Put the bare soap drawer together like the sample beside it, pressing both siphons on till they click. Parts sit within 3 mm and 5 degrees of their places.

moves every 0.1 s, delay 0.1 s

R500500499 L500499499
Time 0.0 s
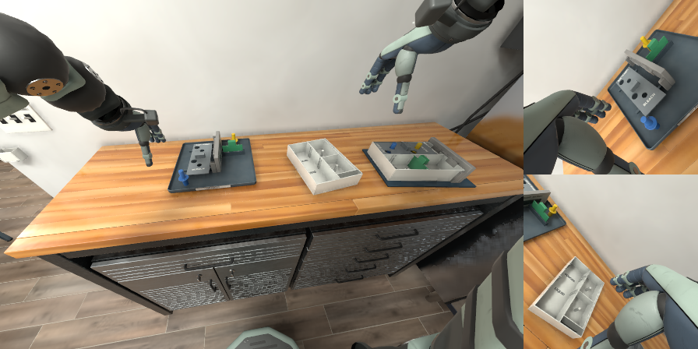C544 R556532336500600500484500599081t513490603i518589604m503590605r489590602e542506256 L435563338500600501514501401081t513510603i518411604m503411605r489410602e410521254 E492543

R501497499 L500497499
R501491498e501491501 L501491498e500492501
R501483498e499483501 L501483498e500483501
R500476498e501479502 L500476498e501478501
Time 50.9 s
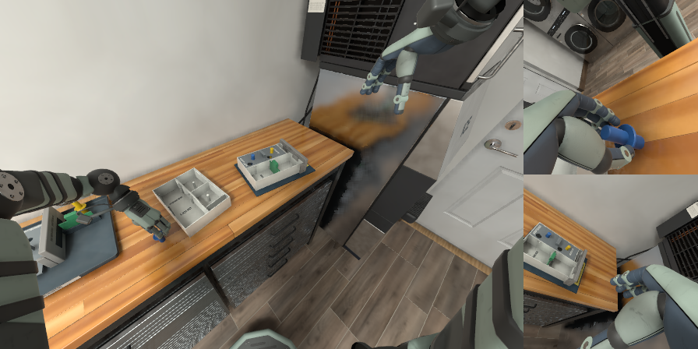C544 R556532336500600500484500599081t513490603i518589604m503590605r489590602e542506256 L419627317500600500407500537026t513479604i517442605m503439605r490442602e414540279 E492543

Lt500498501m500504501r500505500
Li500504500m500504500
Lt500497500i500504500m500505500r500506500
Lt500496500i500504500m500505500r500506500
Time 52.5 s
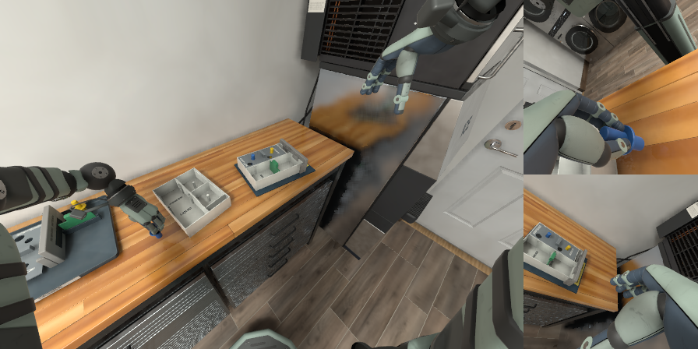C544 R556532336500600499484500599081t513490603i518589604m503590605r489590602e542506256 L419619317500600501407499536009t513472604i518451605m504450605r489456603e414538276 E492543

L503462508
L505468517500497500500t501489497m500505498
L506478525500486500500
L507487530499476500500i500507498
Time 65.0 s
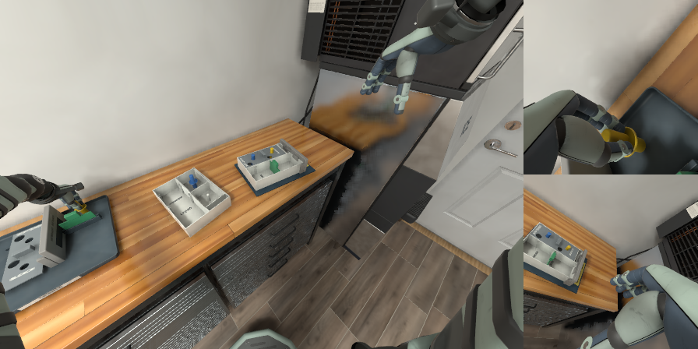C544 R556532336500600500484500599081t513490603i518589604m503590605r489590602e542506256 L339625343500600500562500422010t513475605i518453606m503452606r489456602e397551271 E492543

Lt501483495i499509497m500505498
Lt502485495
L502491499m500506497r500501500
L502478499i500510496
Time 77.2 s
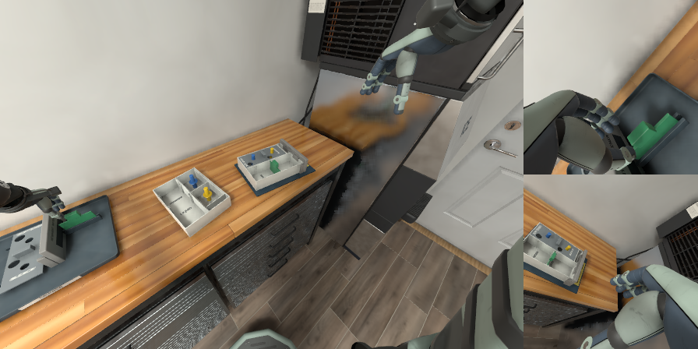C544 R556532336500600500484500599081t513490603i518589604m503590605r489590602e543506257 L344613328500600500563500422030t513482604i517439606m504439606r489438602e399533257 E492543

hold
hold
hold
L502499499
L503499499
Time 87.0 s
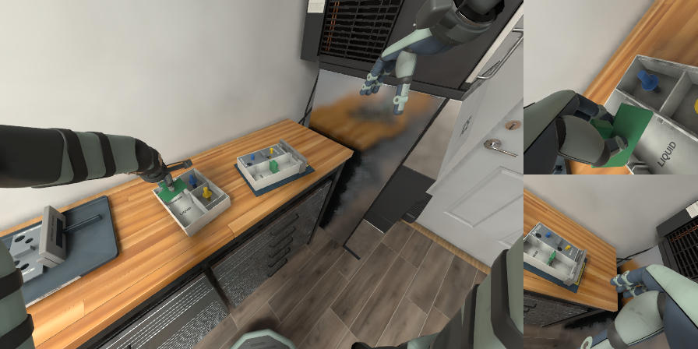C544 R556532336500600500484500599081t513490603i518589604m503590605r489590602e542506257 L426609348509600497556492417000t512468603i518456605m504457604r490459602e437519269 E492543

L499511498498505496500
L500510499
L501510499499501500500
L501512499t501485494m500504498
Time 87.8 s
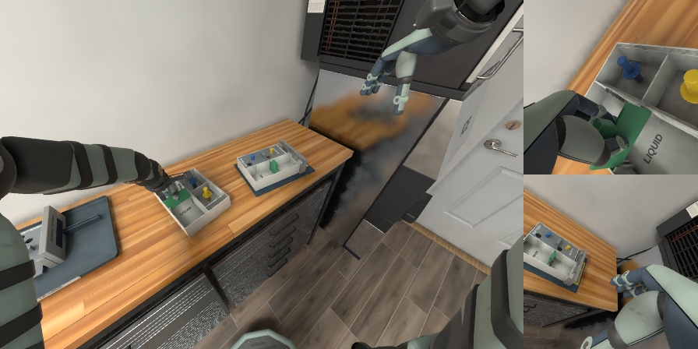C544 R556532336500600500484500599081t513490603i518589604m503590605r489590602e541506256 L426621348513599493550487414000t513469603i518456605m504458603r490460601e432524273 E492543

L498513498t499484494m500502500r500501500
L497511498
hold
hold
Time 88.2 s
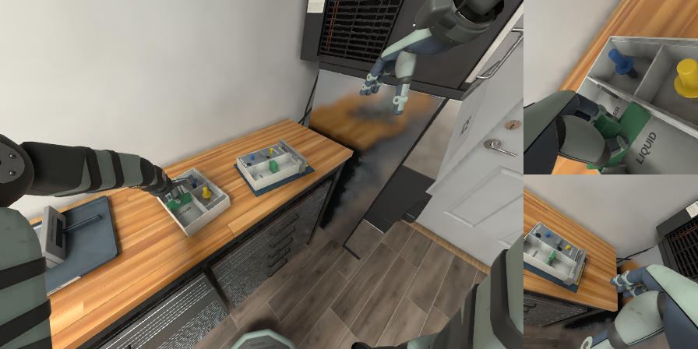C544 R556532336500600500484500599081t513490603i518589604m503590605r489590602e541506257 L426625348513599493550487414000t514469604i518456605m504458604r490461601e432527276 E492543

hold
L499500499500500500500
hold
Lt498483493m500502498
hold
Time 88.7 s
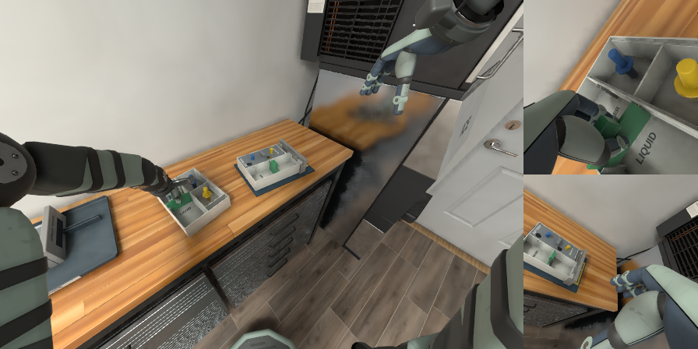C544 R556532336500600500484500599081t513490603i518589604m503590605r489590602e541506257 L426625348512599493550488414000t514469604i518456605m504458604r490461602e432527276 E492543

L499500499500500500500
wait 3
Lt498488496i499508497m500501500
Lt499497499i500502499r500501500
Lt500501500i500499500m500499500r500499500
hold
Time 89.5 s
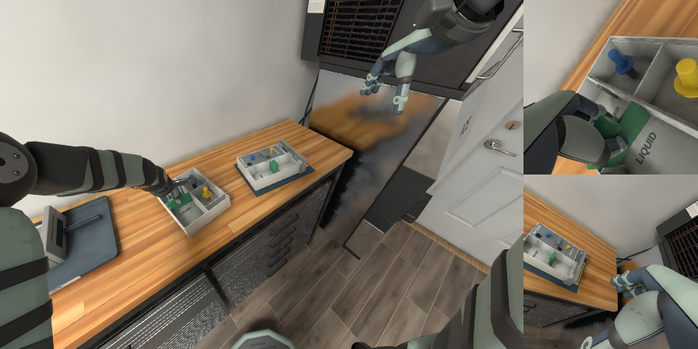C544 R556532336500600500484500599081t513490603i518589604m503590605r489590602e542506257 L426625348512599493550488414001t513470604i519456605m504458604r490460602e432527276 E492543

Li500499500m500499500r500498500
Lt500501500i500499500m500498500r500498500
Lt500503500i500496500m500496500r500496500
Lt499508500i500490500m500490501r500492500
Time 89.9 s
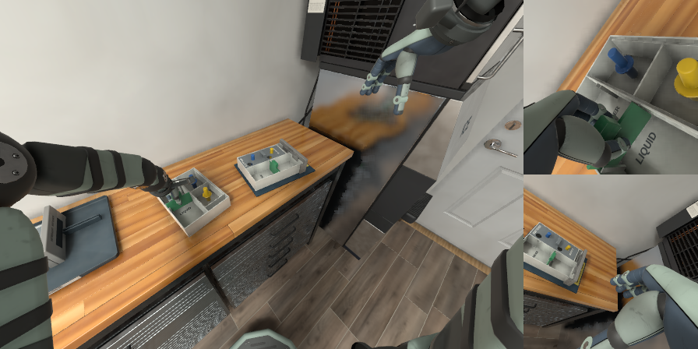C544 R556532336500600500484500599081t513490603i518589604m503590605r489590602e542506256 L426625348512599493550488414004t513471604i519454605m504456604r490458602e433527276 E492543

Lt499510500i500488500m500487501r500488500
Li499491500m500489501r500486501
Lm500494501
Lt500501501r500494500
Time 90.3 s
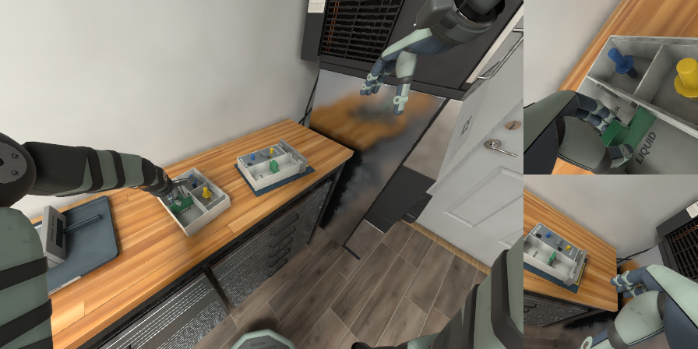C544 R556532336500600500484500599081t513490603i518589604m503590605r489590602e542506256 L426625348512599493550488414025t512481604i518443605m504443605r490445602e432527276 E492543

L500496499t500499501
L499484498500500499500m500499500
L495471496500499499500
L486463492500496500500
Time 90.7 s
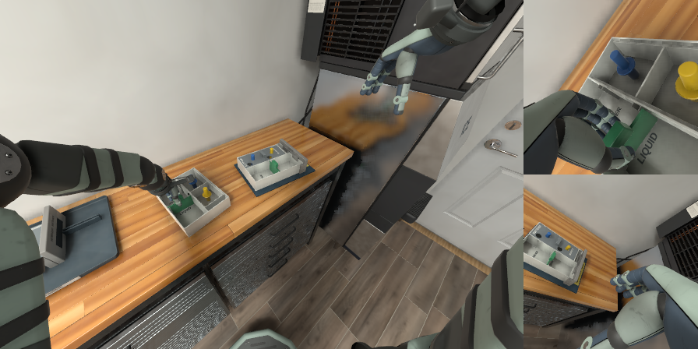C544 R556532336500600499484500599081t513490603i518589604m503590605r489590602e542506256 L426622348513599493550487414026t512481605i518442605m503442605r490442602e432525274 E492543

L475462487500491501500t500501499i500498500m500498500r500498500
L462475481501481502500t500505499i500494500m500495500r500494500
L451489477501474502500t500508500i500491500m500492500r500491500
L446497476500472502500t500511500i500489500m500490500r500489500
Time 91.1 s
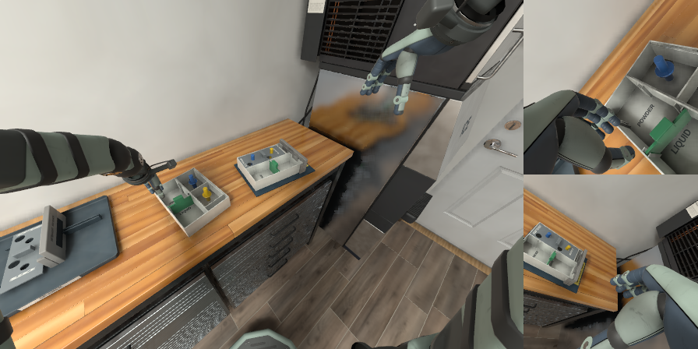C544 R556532336500600500484500599081t513490603i518589604m503590605r489590602e542506257 L415608343513599496563489423029t512481604i518440605m503439605r490439602e431519266 E492543

L444500475500472503500t500511500i500489500m500489500r500489500
L443500474500472503500
L444499474500473503500
L445499474499473503500
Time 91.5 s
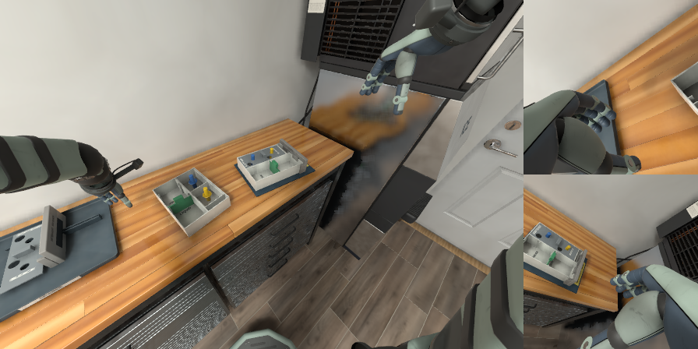C544 R556532336500600499484500599081t513490603i518589604m503590605r489590602e542506256 L387607331510599502592492461055t512494604i518427605m503427605r490426602e425519263 E492543

L445499474499473503500
L444500474499473503500
L444500474498473503500
L445500475498472502500
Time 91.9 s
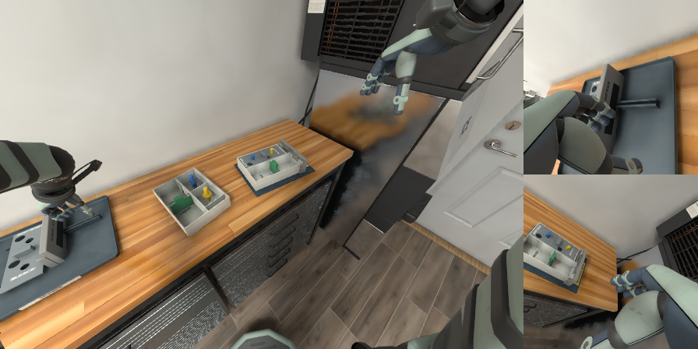C544 R556532336500600500484500599081t513490603i518589604m503590605r489590602e542506257 L362607320505600503600495502056t512495604i518426605m503426605r490425602e418525268 E492543

L445499475499472502500
L444499474498473503500
L447500475498473502500
L456504479498476502500
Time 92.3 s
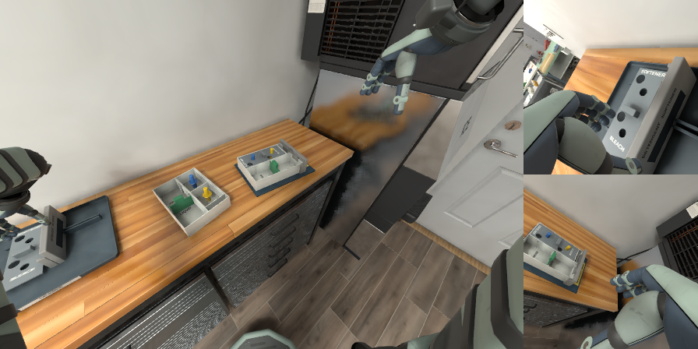C544 R556532336500600500484500599081t513490603i518589604m503590605r489590602e542506257 L337608309502600502590498544056t512495604i518426605m503426605r490425602e409541275 E492543

L466508485499481502500
L479513490499490501500
L490514494500497501500
L498508496
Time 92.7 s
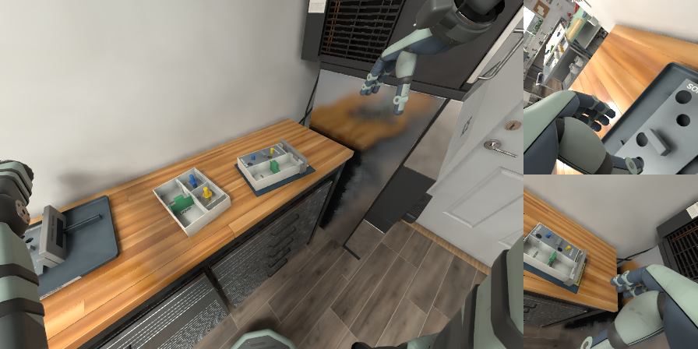C544 R556532336500600500484500599081t513490603i518589604m503590605r489590602e543506256 L324612303501600500578500563056t512495604i518426605m503426605r490425602e404555279 E492543

hold
hold
hold
hold
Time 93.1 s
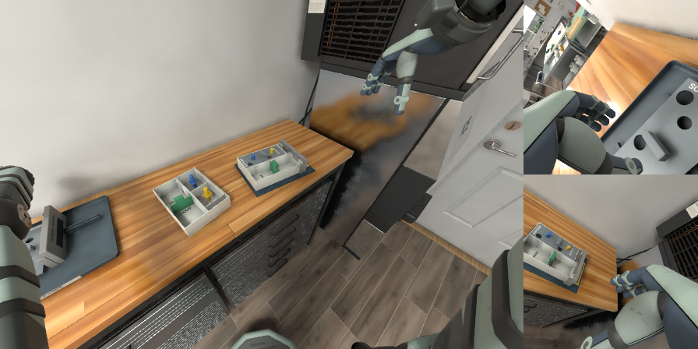C544 R556532336500600500484500599081t513490603i518589604m503590605r489590602e542506257 L323614303500600500577500563056t512495604i518426605m503426605r490425602e402557279 E492543

hold
hold
L503499498
hold
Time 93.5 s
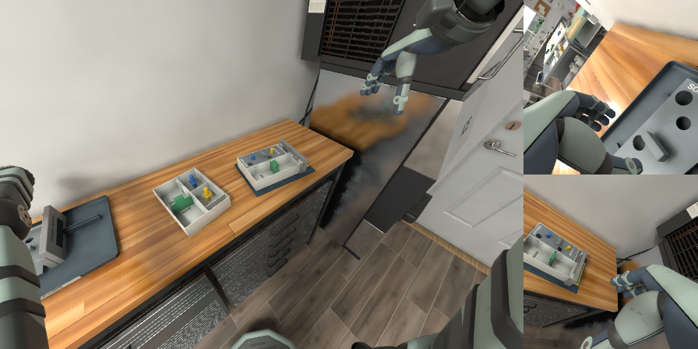C544 R556532336500600500484500599081t513490603i518589604m503590605r489590602e542506256 L323615302500600500577500563056t512495604i518426605m503426605r490425602e402557278 E492543

hold
hold
L501500500t500499500i500501500m500501500r500501500
L500506504500501500500
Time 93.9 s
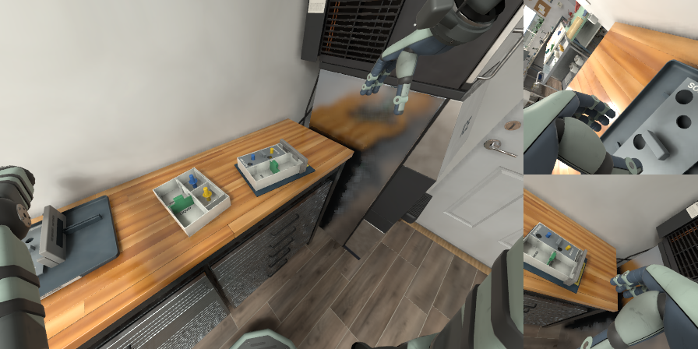C544 R556532336500600500484500599081t513490603i518589604m503590605r489590602e542506256 L323615302500600500577500563056t512495604i518426605m503426605r490425602e402556279 E492543

L500513507
L500519506
L501523502
L501522499500500500500
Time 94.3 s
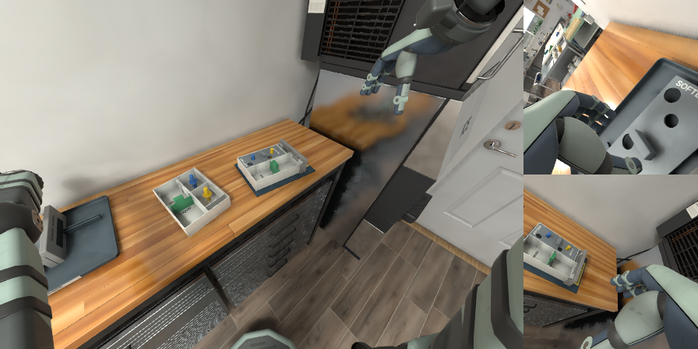C544 R556532336500600500484500599081t513490603i518589604m503590605r489590602e542506256 L323622305500600500578500563055t512494604i518427605m503427605r490426602e401564280 E492543

L502519498
L502515499
L502511499
L502505498
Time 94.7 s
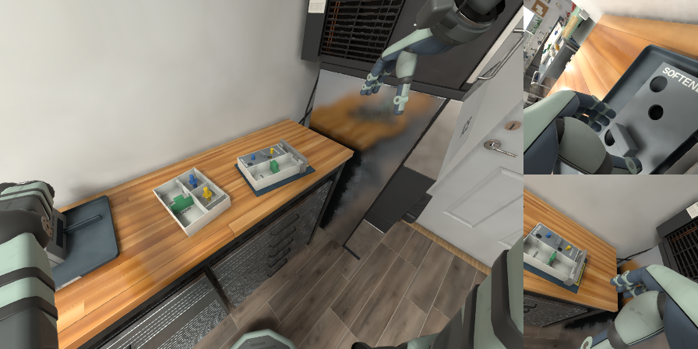C544 R556532336500600500484500599081t513490603i518589604m503590605r489590602e542506256 L323630306500600500578500563055t512494604i518427605m503427605r490426602e401567280 E492543

hold
hold
Lt500497500i500503500m500502500r500502500
Lt500494500i500506500m500505500r500505500
Li500506500r500505500
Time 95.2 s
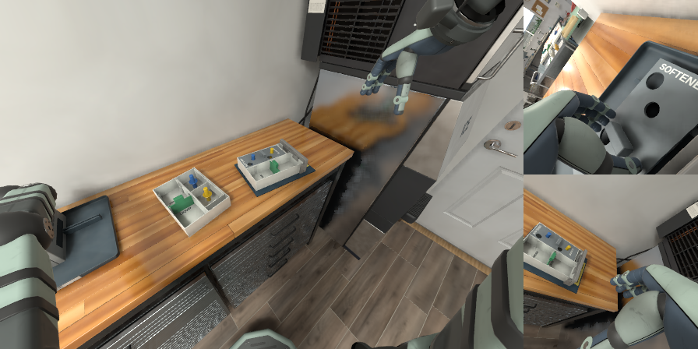C544 R556532336500600500484500599081t513490603i518589604m503590605r489590602e542506256 L323631305500600500578500562054t512494604i518427605m503427605r490427602e400568280 E492543

Lt500495500i500506500m500505500r500505500
Lt500496500i500505500m500505500r500505500
Lt500496500i500505500m500505500r500505500
L502499499t500496500i500505500m500505500r500505500
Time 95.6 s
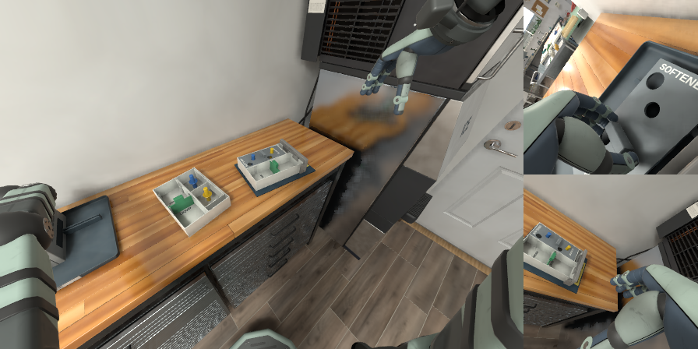C544 R556532336500600500484500599081t513490603i518589604m503590605r489590602e542506256 L323631305500600500578500563040t512487604i518435605m503434605r490434602e400568280 E492543

Lt500501500i500499500m500505500r500505500
Lt500497500i500501500m500501500r500505500
Lt501488498i500505499m500502499r500504500
Lt502479496i500511498m500503498
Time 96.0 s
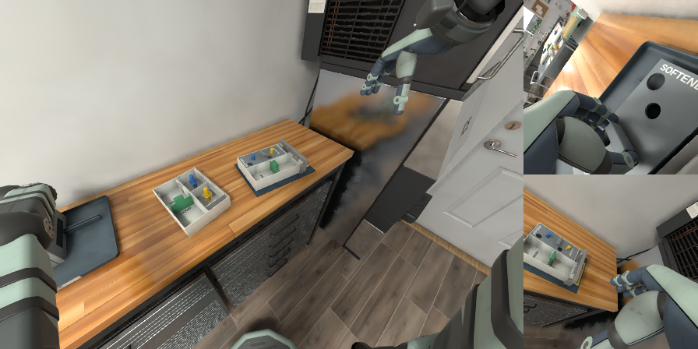C544 R556532336500600500484500599081t513490603i518589604m503590605r489590602e542506256 L323631306500600500578500563039t512488604i518436605m503437606r490439602e400568280 E492543

Lt502478495i500512498m500506498
L501496498i499513497m500508498r500501500
L501485498t501483497i499512498m500507499r500502500
L502472499t500487498i499510499m500506499
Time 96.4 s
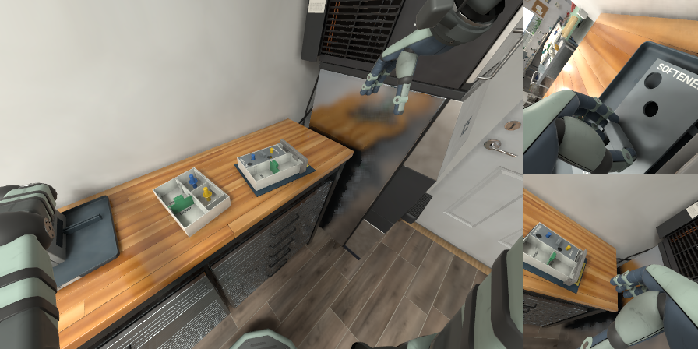C544 R556532336500600500484500599081t513490603i518589604m503590605r489590602e542506256 L323631305500600500578500562035t513484604i518437605m503436605r490441602e401568280 E492543

L502462499r500501500
L502459499t501484497i500511498m501506499
L502463499t501481495m501507498
L502472498t501479495i499513497
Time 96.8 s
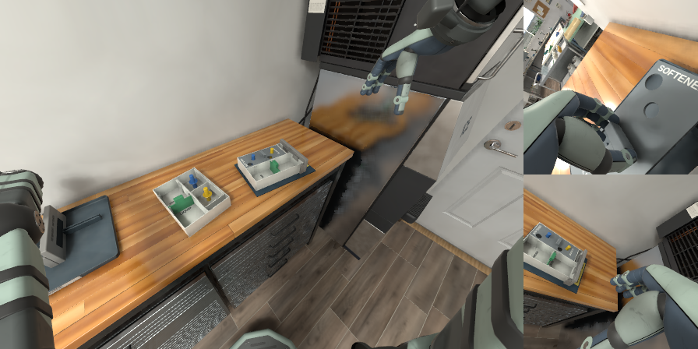C544 R556532336500600500484500599081t513490603i518589604m503590605r489590602e542506256 L323616306500600500578500562035t513485605i518437606m503437605r490443602e402561280 E492543

L502484498i499512497
Lt501480495i499510498m501512498r500501500
Li499506499m501515497r500502500
hold
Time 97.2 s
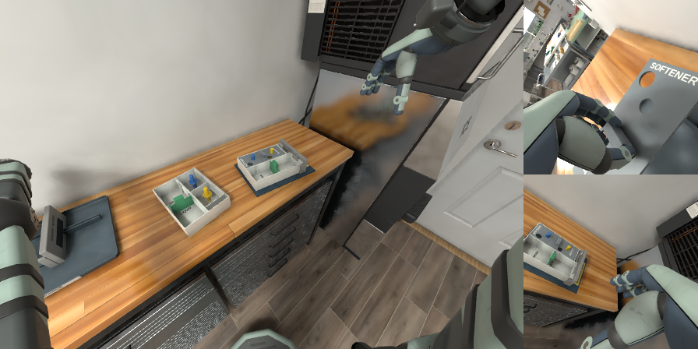C544 R556532336500600500484500599081t513490603i518589604m503590605r489590602e542506256 L323609305500600500578500562029t513481604i518444604m503434606r490443602e403559280 E492543

hold
hold
hold
L503498498t500481494m502515495
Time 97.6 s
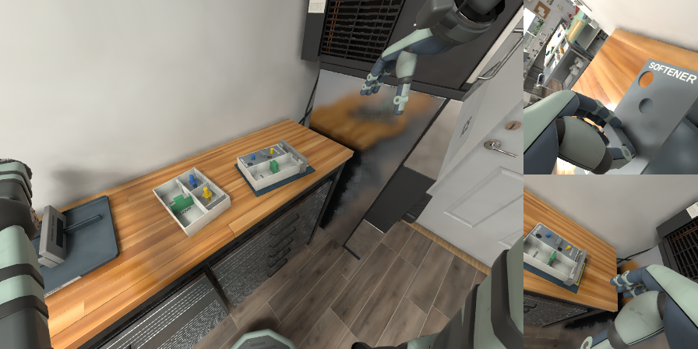C544 R556532336500600500484500599081t513490603i518589604m503590605r489590602e542506256 L323609305500600500578500562029t513481604i518445605m502435606r490445602e403559280 E492543

hold
hold
hold
B502496495
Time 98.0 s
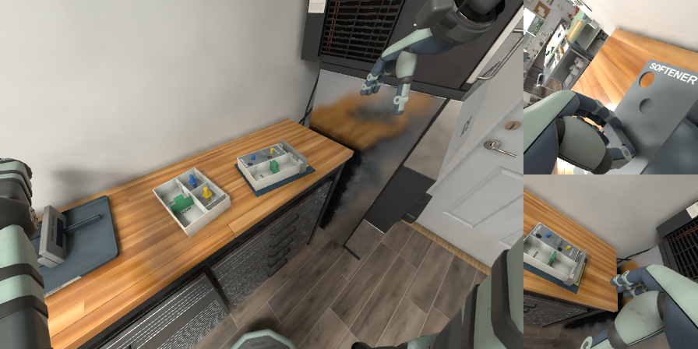C544 R556532336500600500484500599081t513490603i518589604m503590605r489590602e542506256 L323609305500600500578500562028t513481604i518445605m503435606r490445602e403558280 E492543

Lt499481495 B507485481
B514472463
B518463452
B518463453
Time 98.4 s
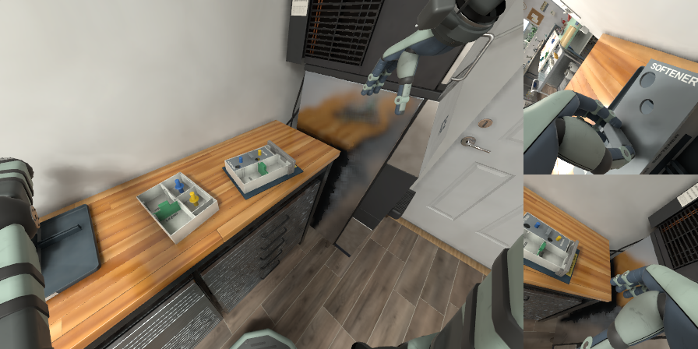C544 R558531337501600500485500599081t513490603i518589604m503590605r489590602e544507259 L325610307501600500578499562029t513481604i518445605m503435606r490445602e404558279 E492543

B514471464
B507485481
hold
hold
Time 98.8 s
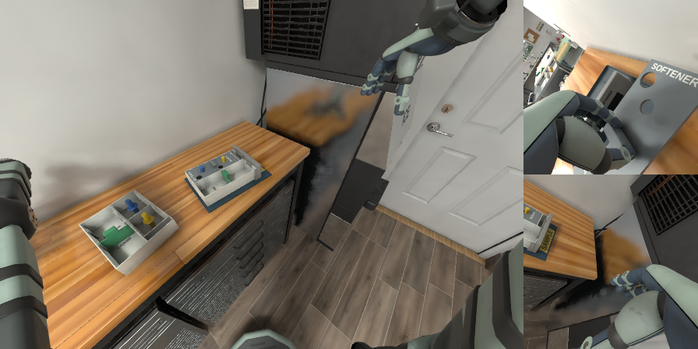C545 R555534335498600499484501599081t513490603i518589604m503590605r489590602e537506252 L321607304499600499578502562029t512481604i518445605m503435606r490445602e398557275 E492543

hold
hold
hold
hold
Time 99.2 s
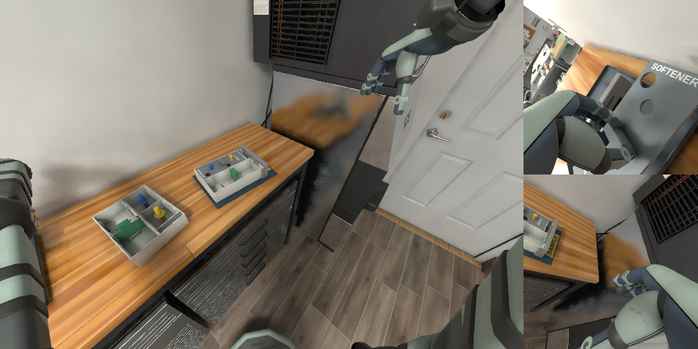C544 R557532337501600500484500599081t513490603i518589604m503590605r489590602e545507258 L324610306501600500578499562029t512481604i518445605m503435606r490445602e405558281 E492543

hold
hold
hold
hold
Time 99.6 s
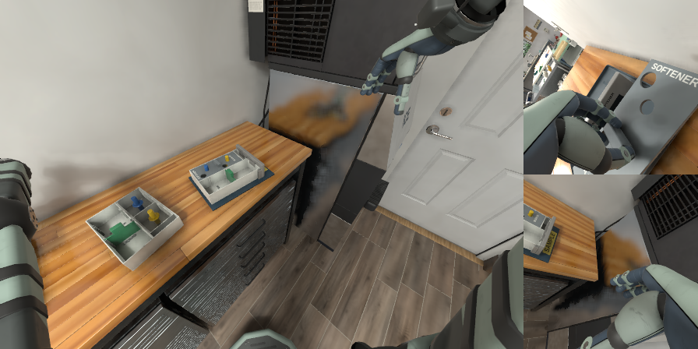C544 R556532336500600500484500599081t513490603i518589604m503590605r489590602e541506256 L323608305500600500578500562029t512481604i518445605m503435606r490445602e402558279 E492543

E512499
L505498502 E536498
L505497501 E568497
E600496
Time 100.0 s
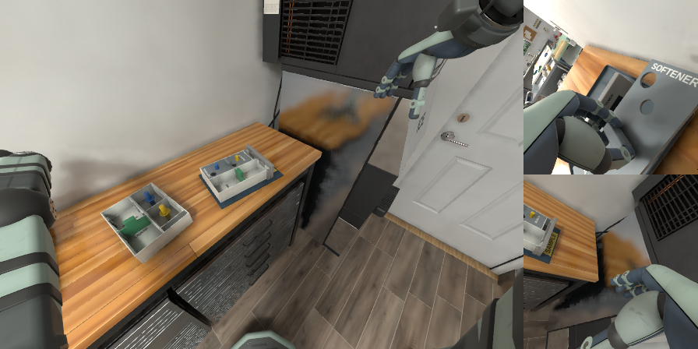C544 R570533328500600499497501600081t513490603i518589604m503590605r489590602e546507251 L335609328500600500586500552029t512481604i518445605m503435606r490445602e410558292 E499543

E626495
E642494
E646493
E638494
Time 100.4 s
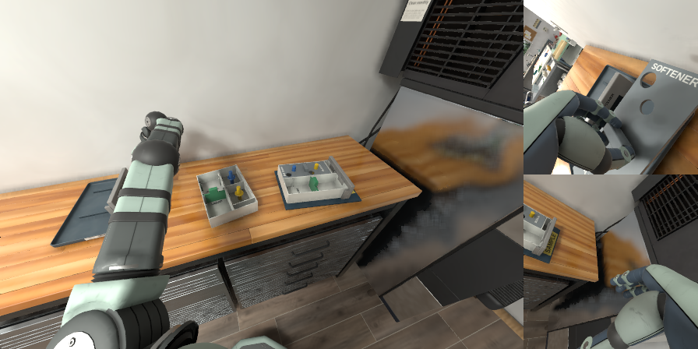C543 R613533274500600500553500585081t513490603i518589604m503590605r489590602e551507222 L417610403500600500600500496029t512481604i518445605m503435606r490445602e460559331 E533541

E619495
E590496
E555497
hold
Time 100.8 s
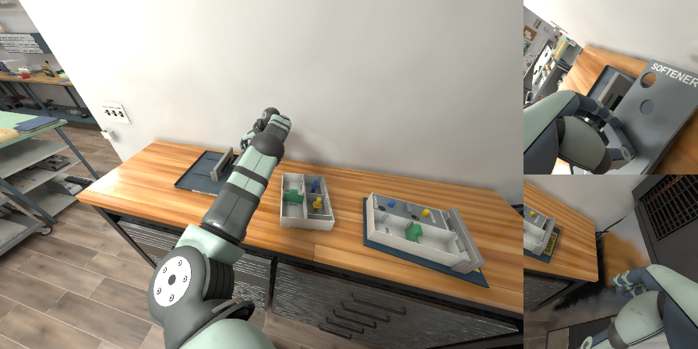C542 R622533224499600500583500556081t513490603i518589604m503590605r489590602e544507203 L495610422500600500590500456029t512481604i518445605m503435606r490445602e505559339 E557540

hold
hold
Li499503499m501516495
hold
hold
